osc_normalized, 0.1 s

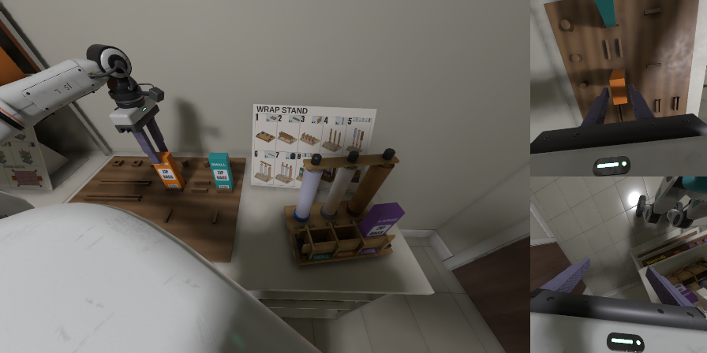R 340 -390 311, 0 0 -100, 0 100 0, 128. L 324 584 169, 0 -1 -100, -84 -54 0, 44. Base. Head 34 45. Camera 137 46 525, 59 39 -71, 56 -83 0

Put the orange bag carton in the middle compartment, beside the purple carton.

[0.000, 0.000, 0.000, 0.000, 0.000, 0.000, -1.00, 0.001, -0.003, -0.045, -0.001, 0.004, 0.000, 0.33, 0.000, 0.000, 0.000, 0.000, 0.000]
